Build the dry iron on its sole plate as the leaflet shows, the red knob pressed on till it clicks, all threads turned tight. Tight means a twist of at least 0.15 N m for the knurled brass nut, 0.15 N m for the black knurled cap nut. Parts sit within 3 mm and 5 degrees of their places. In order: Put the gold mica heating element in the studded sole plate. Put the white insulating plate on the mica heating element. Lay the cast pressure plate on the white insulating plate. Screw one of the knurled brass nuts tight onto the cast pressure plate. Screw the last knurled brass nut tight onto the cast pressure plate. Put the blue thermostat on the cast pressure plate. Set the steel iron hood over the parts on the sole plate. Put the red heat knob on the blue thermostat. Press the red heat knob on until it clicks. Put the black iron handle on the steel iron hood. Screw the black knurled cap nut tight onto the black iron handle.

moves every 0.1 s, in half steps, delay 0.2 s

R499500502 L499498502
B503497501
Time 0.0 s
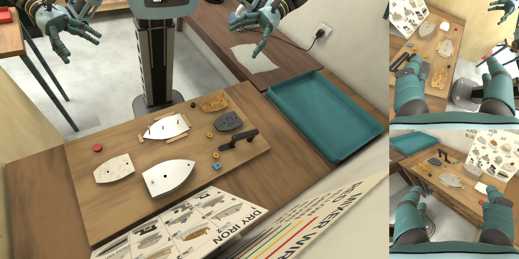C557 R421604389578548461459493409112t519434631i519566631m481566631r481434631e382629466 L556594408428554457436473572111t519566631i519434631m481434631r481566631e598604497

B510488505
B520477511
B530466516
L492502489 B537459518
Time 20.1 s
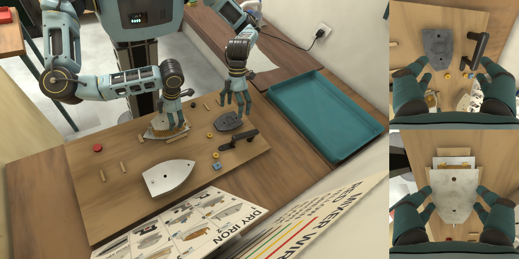C557 R495656360499600499549500413077t519453631i519547631m481547631r481454631e419610350 L558643370517591461545458421092t519554631i519446631m481446631r481554631e574612461

R497500501
hold
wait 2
R497502501
R496506498
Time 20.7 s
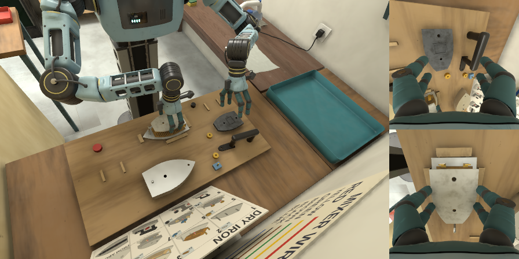C557 R495658360500600499549499413077t519453631i519547631m481547631r481454631e419610350 L558643370517591461545458421092t519554631i519446631m481446631r481554631e574612461

R496512498
R496514500
R497518501
R497522501
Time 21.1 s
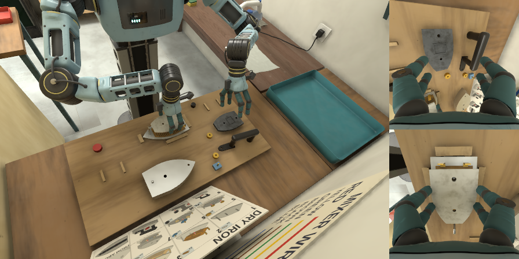C557 R494659360500600499549500413077t519453631i519547631m481547631r481454631e419611350 L558643370517591461545458421092t519554631i519446631m481446631r481554631e574612461

R497526501
R497528501
R499524502
R499518502
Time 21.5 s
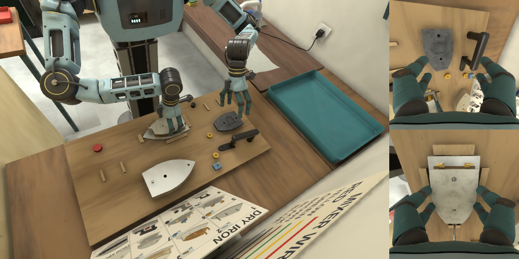C557 R494663360500600499549500413077t519453631i519547631m481547631r481454631e418612351 L558643370517591461545458421092t519554631i519446631m481446631r481554631e574612461

hold
R497504501
hold
hold
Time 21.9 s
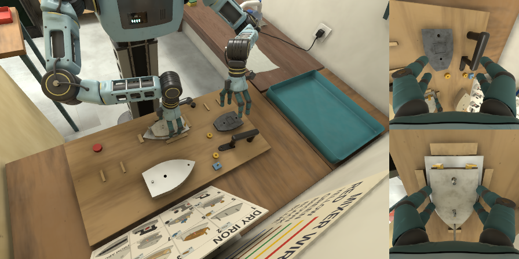C557 R494666360500600499549500413077t519453631i519547631m481547631r481454631e418613351 L558643370517591461545458421092t519554631i519446631m481446631r481554631e574612461

hold
Rt500511500i500483500m500483500r500516500 L502516501513498504500
Rt500504500i500494500m500494500r500505500 L504534500530500513500
Rt500499500i500501500m500501500r500499500 L507558499547500521500
R500498500t500497500i500503500m500503500r500497500 L510570498556500526500
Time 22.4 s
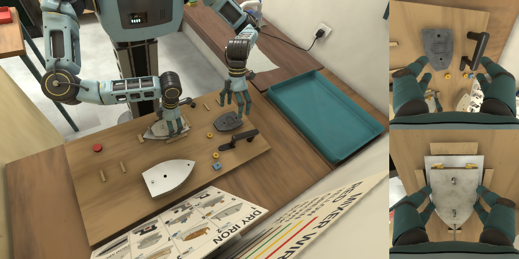C557 R494666360500600499549499413077t519453631i519547631m481547631r481454631e418613351 L558645371516592464546461420092t519554631i519446631m481446631r481554631e574613459

Rt500495500i500505500m500505500r500495500 L506570501551500523500
R499494502t500495500i500505500m500505500r500494500 L504556502538502517500
R496476503r500496500 L501534503522502509500
R496456500499502497500t500495500i500505500m500506500r500494500
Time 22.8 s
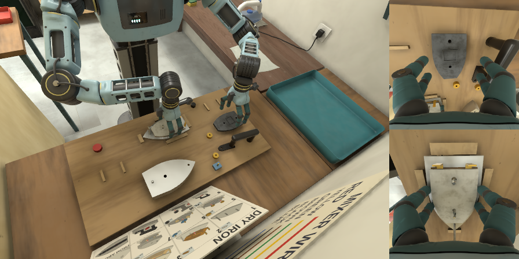C557 R494666360500600499549499413083t519450631i519550631m481550631r481451631e418613351 L559655371504599490549490413092t519554631i519446631m481446631r481554631e571614450

R488444487494522490500t500489500i500511500m500511500r500489500
R479442474487546480500
R470452458484570470500e429500498
R462462450485586463500e416508507
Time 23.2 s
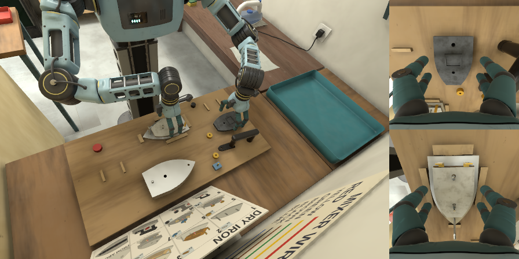C557 R494661359502600498546498411098t519443631i519557631m481557631r481443631e417611350 L560660371499600501548501412092t519554631i519446631m481446631r481554631e569614446

R459472444489596459500
R459476439494600459500
R460478437500602460500
R460478437505602462500
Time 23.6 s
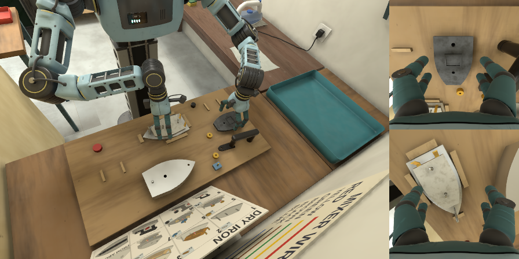C557 R489653351517597485501485401111t519436631i519564631m481564631r481436631e404612351 L560659371500600500548500412092t519554631i519446631m481446631r481554631e569614446

R460478437511602465500 L499500502
R459480435514602467500
R459480435518602469500
R459480435519602471500
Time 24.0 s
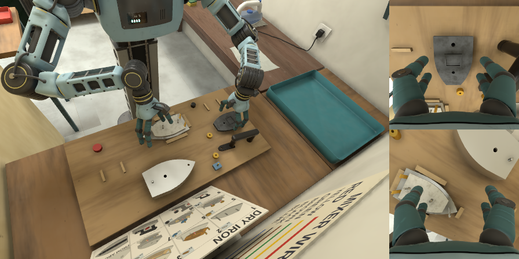C557 R482650340527593473442493419111t519436631i519564631m481564631r481436631e392612354 L560660371500600500548500412092t519554631i519446631m481446631r481554631e569614446

R461482436521602472500
R461482436521602472500e495512511
R461482436521602472500e500514509
R461484436521602472500e505514507
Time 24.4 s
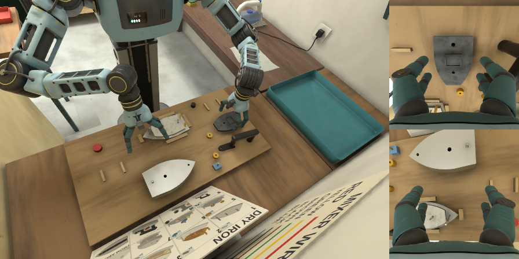C557 R476646329525591468407514466111t519436631i519564631m481564631r481436631e387612356 L560660371500600500548500412092t519554631i519446631m481446631r481554631e569614446

R461484436519602471500e506512505
R461488436517600470500e505514507
R462488438513596469500
R464492442512590468500
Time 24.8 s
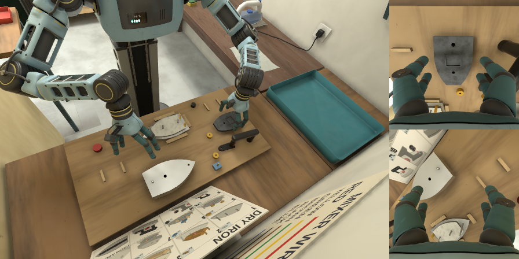C557 R469644318520592466408530526111t519436631i519564631m481564631r481436631e387615358 L559660371500600500548500412092t519554631i519446631m481446631r481554631e569614446

R470500453508576470500
R476506463505558476500
R486506479503534486500
hold
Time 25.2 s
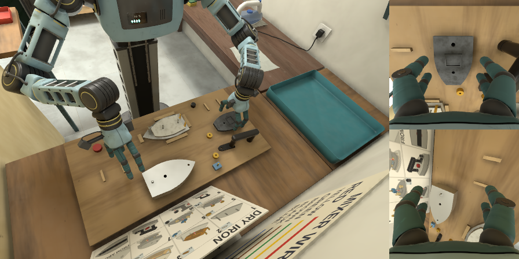C557 R462643306518591462445541573111t519436631i519564631m481564631r481436631e387617360 L559660371500600500548500412092t519554631i519446631m481446631r481554631e569614446

hold
hold
L500506504
L500516504498498499500
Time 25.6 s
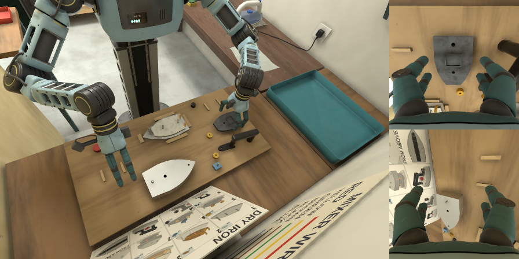C557 R461643304518590461455543578111t519436631i519564631m481564631r481436631e387618360 L560660371500600500548500412092t519554631i519446631m481446631r481554631e569614446

L501528507
L500534504
L500532504
L499526502
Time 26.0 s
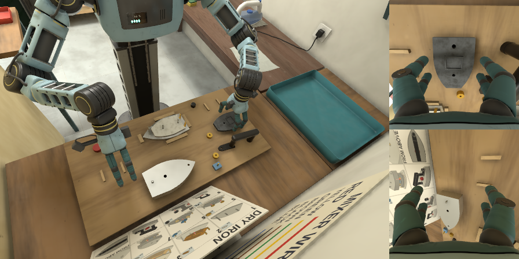C557 R461643304518590461455543578111t519436631i519564631m481564631r481436631e387618360 L560663371500600500549500413092t519554631i519446631m481446631r481554631e569615447

L499518502
hold
hold
Lt500495500i500504500m500504500r500496500
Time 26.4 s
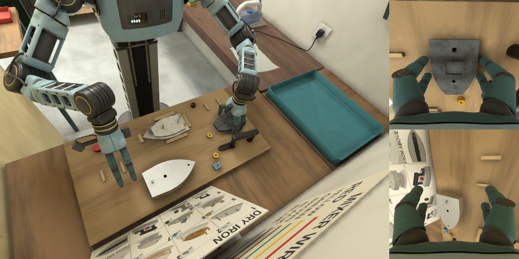C557 R461643304518590461455543578111t519436631i519564631m481564631r481436631e387618360 L560667372500600500549500413092t519554631i519446631m481446631r481554631e568616448

hold
Lt500495500i500504500m500504500r500496500
Lt500495500i500504500m500504500r500496500
Lt500494500i500504500m500505500r500496500
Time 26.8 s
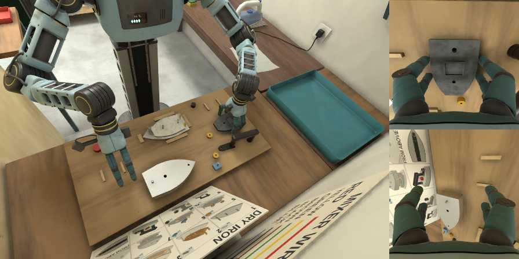C557 R461643304518590461455543578111t519436631i519564631m481564631r481436631e387618360 L560667372500600500549500413085t519550631i519449631m481449631r481551631e568616448

Lt500499500i500504500r500496500
Li500499500m500499500r500496500
Li500499500m500499500r500496500
Lt500493500i500508500m500508500r500493500
Lt500484499i500523499m500523499r500480499
Lt500476498i500536496m500536496r500466496
Lt500475498i500538495m500537495r500464495
L501496503
L501492503
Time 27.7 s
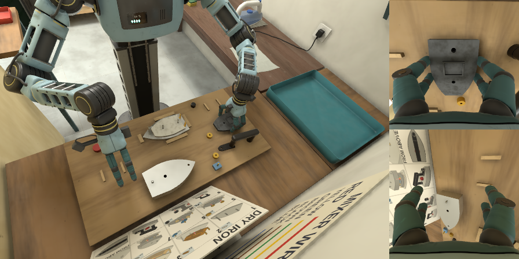C557 R461643304518590461455543578111t519436631i519564631m481564631r481436631e387618360 L560667372500600500549500413076t519545631i519452631m481453631r481545631e568616448

L499484502
L499470502
L499460502
L498466504
L499474502
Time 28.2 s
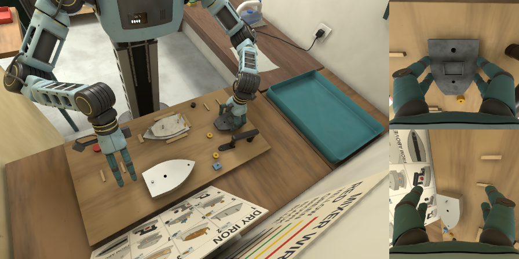C557 R461643304518590461455543578111t519436631i519564631m481564631r481436631e387618360 L560664372500600500549500413076t519545631i519452631m481453631r481545631e569616448

L499486502
hold
hold
L482484500e492506489
